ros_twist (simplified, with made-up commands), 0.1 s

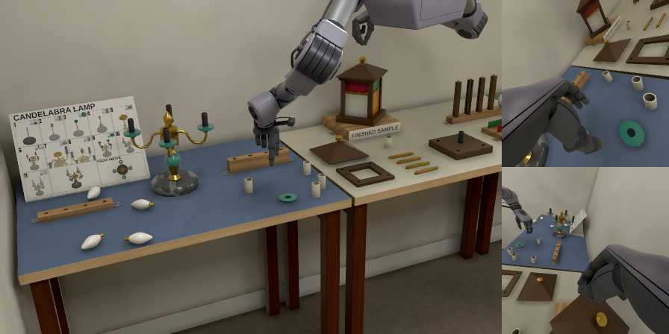R 394 -256 376, -21 25 -94, 66 75 5, 0, tips 15 41 124, 21 52 125, 5 49 125, -12 41 60, -27 39 55. L 237 370 141, 1 0 -100, -68 74 0, 66, tips 15 -6 124, 24 -87 126, 5 -88 126, -11 -40 66, -27 -38 59. Base. Camera -996 1482 831, 71 -58 -40, -65 -75 -5

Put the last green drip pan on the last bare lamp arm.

right_twist: {linear: {x: 0.000, y: 0.000, z: 0.000}, angular: {x: 0.00, y: 0.00, z: 0.00}}
right_gripper: {position: 0.000}
right_thumb: {thumb_x: 0.000, thumb_y: 0.000, thumb_z: 0.000}
right_index: {index_x: 0.000, index_y: 0.000, index_z: 0.000}
right_middle: {middle_x: 0.000, middle_y: 0.000, middle_z: 0.000}
right_ring: {ring_x: 0.000, ring_y: 0.000, ring_z: 0.000}
right_little: {little_x: 0.000, little_y: 0.000, little_z: 0.000}
left_twist: {linear: {x: -0.122, y: -0.040, z: -0.175}, angular: {x: 0.01, y: -0.03, z: -0.17}}
left_gripper: {position: 0.067}
left_thumb: {thumb_x: 0.000, thumb_y: 0.000, thumb_z: 0.000}
left_index: {index_x: 0.000, index_y: 0.000, index_z: 0.000}
left_middle: {middle_x: 0.000, middle_y: 0.000, middle_z: 0.000}
left_ring: {ring_x: 0.000, ring_y: 0.000, ring_z: 0.000}
left_little: {little_x: 0.000, little_y: 0.000, little_z: 0.000}
cmd_vel: {linear: {x: 0.000, y: 0.000}, angular: {z: 0.00}}
